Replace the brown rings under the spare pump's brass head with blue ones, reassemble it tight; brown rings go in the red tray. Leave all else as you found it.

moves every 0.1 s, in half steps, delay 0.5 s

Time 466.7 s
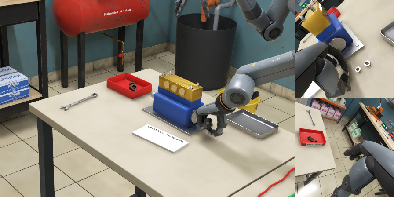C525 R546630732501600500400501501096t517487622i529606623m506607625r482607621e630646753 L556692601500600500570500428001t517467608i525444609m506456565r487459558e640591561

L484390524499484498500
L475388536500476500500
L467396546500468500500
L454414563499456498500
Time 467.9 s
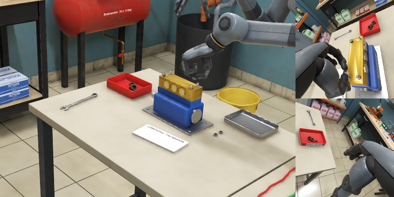C525 R547630732500600500400500501096t517487622i529606623m506607625r482607621e630646753 L539653624501600500597499478001t517467608i525444609m506455564r487458557e636591562

L488516519500488500500
L497514507500496500500
hold
hold
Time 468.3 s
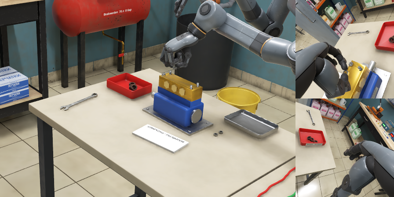C525 R546630732501600500400501501096t517487622i529606623m506607625r482607621e630646753 L525653642500600500598500522001t517467608i525444609m506455564r487458557e614615580

hold
L503502501507500500500
L504504502514500501500
L504506502517500501500
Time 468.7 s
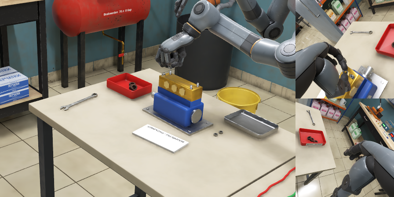C525 R546630732501600500400501501096t517487622i529606623m506607625r482607621e630646753 L522655646500600500595500531001t517467608i525444609m506455564r487458557e608619588

L505508504515500502500
L504506502511500503500
L501504502
hold
hold
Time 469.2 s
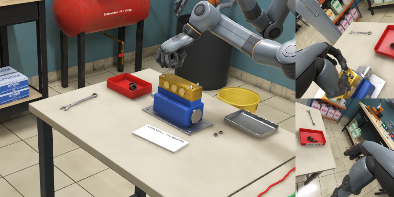C525 R546630732501600500400501501096t517487622i529606623m506607625r482607621e630646753 L523656647500600505595499531001t517467608i525444609m506455564r487458557e610620587

hold
hold
L500502500
L500504500
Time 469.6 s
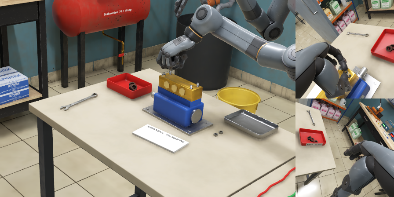C525 R546630732501600500400501501096t517487622i529606623m506607625r482607621e630646753 L523657647498599513595498530001t517467608i525444609m506455564r487458557e613621586

L500506500
L500506500
L502504499
L503504501
L500504500
L500504500
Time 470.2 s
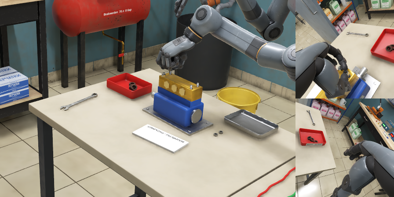C525 R546630732501600500400501501096t517487622i529606623m506607625r482607621e630646753 L523657648498599513595498530001t517467608i525444609m506455564r487458557e613621586

L500504500
L500504500
L500504500
L500500500
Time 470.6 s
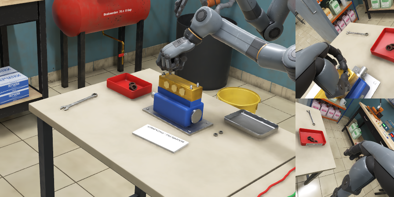C525 R546630732501600500400501501096t517487622i529606623m506607625r482607621e630646753 L523659647498599513595497530001t517467608i525444609m506455564r487458557e614622586

hold
hold
hold
hold
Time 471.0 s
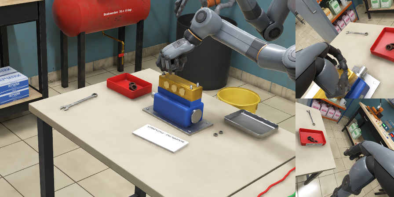C525 R546630732501600500400501501096t517487622i529606623m506607625r482607621e630646753 L523659648498599513595497530001t517467607i525444609m506455564r487458557e614622586

hold
L498500501500534500500
L498500501500570500500
L498500501500584500500t503496498m500500499r500499500
L497500502500586500500
L497500502502586499500
L498500504502586499500
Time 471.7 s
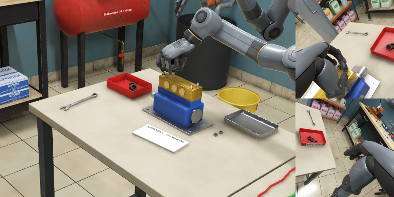C525 R546630732501600500400501501096t517487622i529606623m506607625r482607621e630646753 L523660648499599513596497528001t517467607i525443609m506455564r487458557e614622586

L498502504502584499500
L499502503500586500500
L499500503501586502500
L499500503502584499500
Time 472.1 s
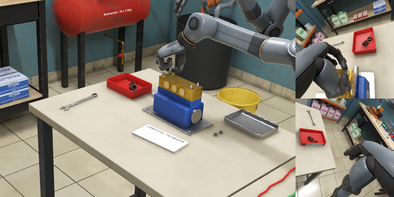C525 R546630732500600500400500501096t517487622i529606623m506607625r482607621e630646753 L523660648507599511594497467001t518467607i525443609m506455563r486457557e614612578

L500500504502584499500
L500500504500580500500t500496499i500504498
L501500502500550500500t500499500i500501500
L500500500500518500500t500501500i500499500
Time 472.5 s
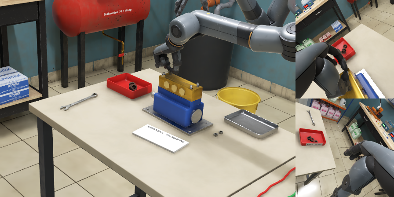C525 R547630732500600500400500501096t517487622i529606623m506607625r482607621e630646753 L522660648512599504556497417002t518467607i525443609m506455563r486457557e605604578

Lt500502500i500498500
Lt500503500i500497500
Lt500505500i501493500m500501504r500501504
Lt499503500m500502507r500502506
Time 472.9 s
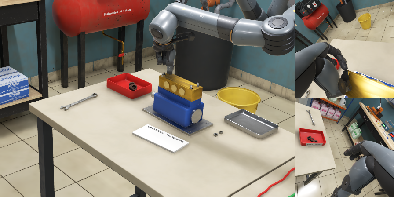C525 R546630732501600500400501501096t517487622i529606623m506607625r482607621e630646753 L522660649513599497501497400002t518467607i525444609m506455563r486457557e594603588

Lm500501508r500503507
L501500502501500502500m500500507r500501505
L502502499504500514500m500500505r500500504
L502502496506500525500m500500503
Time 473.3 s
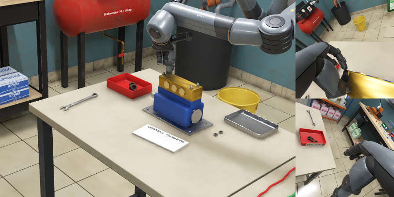C525 R546630732501600500400501501096t517487622i529606623m506607625r482607621e630646753 L522660649512599497498497400005t518469607i525441609m506455563r486457557e592603590

L503500498504498519500r500500502
hold
Lm500500501
hold
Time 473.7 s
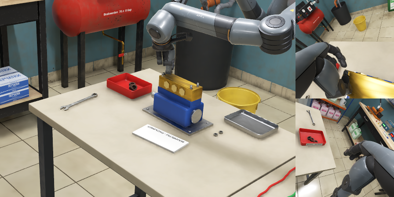C525 R546630732501600500400501501096t517487622i529606623m506607625r482607621e630646753 L522660649511599498498498400009t518472607i526436609m506456572r487460564e593603589

hold
hold
L501500497498458501500
L501502497498416501500
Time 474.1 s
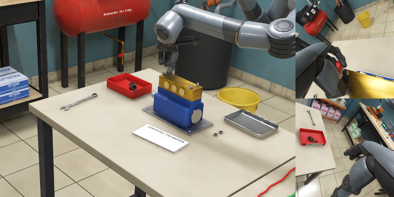C525 R547630732500600500400500501096t517487622i529606623m506607625r482607621e630646753 L523660649500600500499500400009t518472607i526436609m506456574r487460567e597604585

L504502495500402500500
L503498498500402500500
L502498499501404502500
L503500501501402502500t500499500i500502500
